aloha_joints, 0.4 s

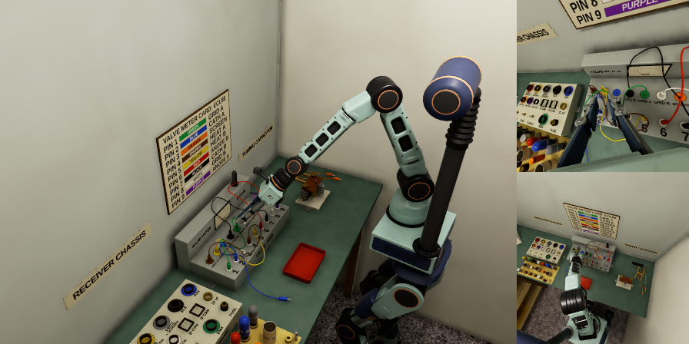R joints -31 21 7 119 34 -1 -24, 503 367 228, 51 42 -75, 48 -86 -15, 23. Torso joints 380. Base. Camera -212 1305 1226, 47 -68 -56, -83 -56 0
[-0.548, 0.360, 0.116, 2.073, 0.595, -0.020, -0.414, 0.17, 0.380, 0.000, 0.000, 0.000]

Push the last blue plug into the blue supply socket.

[-0.726, 0.371, -0.101, 1.923, 0.581, 0.419, -0.267, 0.17, 0.380, 0.000, 0.000, 0.000]
